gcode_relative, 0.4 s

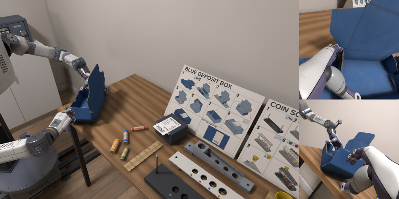R 542 -216 862, 15 67 -72, 16 71 69, 56, tips 15 11 124, 24 82 126, 6 82 125, -10 40 66, -21 39 60. L 575 78 832, 0 -80 -60, -99 -9 12, 96, tips 21 31 111, 21 -123 112, 3 -124 112, -13 -122 112, -29 -118 91. Base. Camera 962 -979 1553, -3 81 -58, 100 4 0

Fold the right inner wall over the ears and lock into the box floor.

T1 G91 G1 X-1.4 Y5.7 Z0.6 A-0.5 B-0.1 C0.5 S56.4
T2 G91 G1 X2.4 Y-0.3 Z0.6
T2 M100 (thumb) 0.7 -6.9 3.2
T2 M100 (index) 0.3 3.6 2.3
T2 M100 (middle) 0.6 3.2 2.0
T2 M100 (ring) 0.1 2.6 2.1
T2 M100 (little) -0.5 1.5 2.0
